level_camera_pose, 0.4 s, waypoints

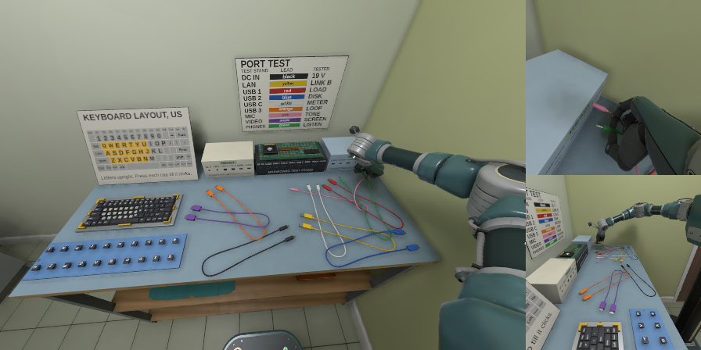R 417 525 534, -3 96 26, 100 1 7, 0, tips 17 36 107, 22 54 109, 7 45 63, -10 43 56, -22 42 51. Base. Head -4 45. Camera 568, 0 71 70, 100 0 0
R604631383497596526600501507000t500500500i500500500m500500500r500500500l500500500 B500500500 E500500

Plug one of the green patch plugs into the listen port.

R604631385501597525600498503000t501509495i499490494
